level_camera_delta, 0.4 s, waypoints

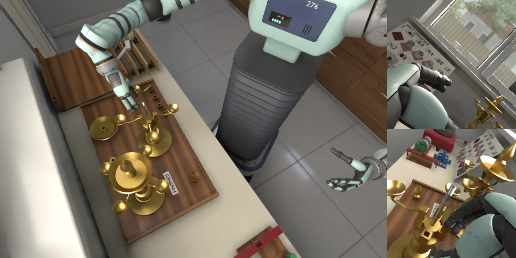R -171 591 433, 32 94 8, 23 1 -97, 33, tips 13 16 104, 17 62 105, 4 62 105. L 395 580 215, -92 -9 38, 37 9 93, 81, tips 13 10 103, 18 -89 104, 3 -89 105. Camera 829, 2 87 49, 100 -2 0

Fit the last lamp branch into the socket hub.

R487562634502483494501t500500500i500500500m500500500 L500499501500500500500
